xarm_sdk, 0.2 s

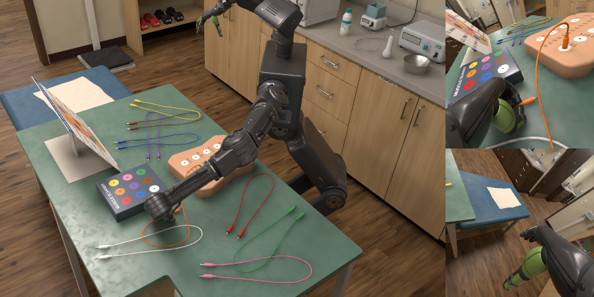R 399 -430 1109, -1 1 -100, 99 -16 -1, 96, tips 15 -12 123, 21 106 124, 4 106 125, -13 107 122, -28 104 102. L 328 578 895, -24 -21 -95, -67 74 0, 0, tips 18 -36 106, 19 -54 108, 6 -43 74, -10 -40 66, -22 -39 60. Base. Camera -16 1537 1989, 13 -77 -62, -98 -18 1
right.set_servo_cartesian([399.4, -429.7, 1109.3, -179.6, -0.4, 80.8])
right.set_gripper_position(850)
right.move_thumb(15.0, -12.1, 123.1)
right.move_index(21.1, 105.7, 124.2)
right.move_middle(4.0, 106.3, 125.3)
right.move_ring(-12.5, 106.7, 121.6)
right.move_little(-28.1, 104.4, 102.2)
left.set_servo_cartesian([328.1, 577.6, 895.4, -180.0, -18.6, -138.0])
left.set_gripper_position(0)
left.move_thumb(18.1, -36.0, 105.9)
left.move_index(19.3, -53.6, 107.7)
left.move_middle(6.4, -43.3, 73.9)
left.move_ring(-9.7, -40.4, 66.1)
left.move_little(-21.6, -39.0, 59.7)
base.move(0.0, 0.0, 0.0)

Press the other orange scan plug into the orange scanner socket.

right.set_servo_cartesian([399.7, -429.3, 1109.4, -179.6, -0.3, 80.8])
right.move_thumb(14.9, -12.0, 123.1)
left.set_servo_cartesian([325.8, 577.8, 891.4, -180.2, -18.9, -138.0])
left.set_gripper_position(4)
left.move_thumb(19.0, -47.0, 99.9)
left.move_index(21.3, -43.0, 100.7)
left.move_middle(6.4, -43.3, 70.9)
left.move_ring(-9.7, -40.4, 63.1)
left.move_little(-20.6, -39.0, 56.7)
